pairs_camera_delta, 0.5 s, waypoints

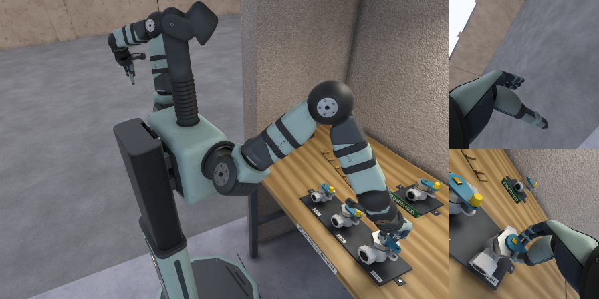R 457 249 813, 8 83 55, 91 -28 30, 24, tips 12 21 105, 20 58 106, 5 56 105, -8 36 47. L -424 -329 1352, 5 80 60, 25 57 -78, 81, tips 13 10 103, 18 -89 104, 3 -89 105, -11 -90 102. Base. Camera 810, -7 -81 -58

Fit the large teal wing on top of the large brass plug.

R: position x=+0 y=+0 z=+0 rotation rx=+0.0 ry=-0.1 rz=+0.0 grip=+13 thumb thumb_x=+0 thumb_y=-7 thumb_z=-1 index index_x=+0 index_y=+8 index_z=-1 middle middle_x=+0 middle_y=+9 middle_z=-1 ring ring_x=+0 ring_y=-1 ring_z=+4 | L: position x=+0 y=+0 z=+0 | base forward=+0 left=+0 turn_left=+0.0
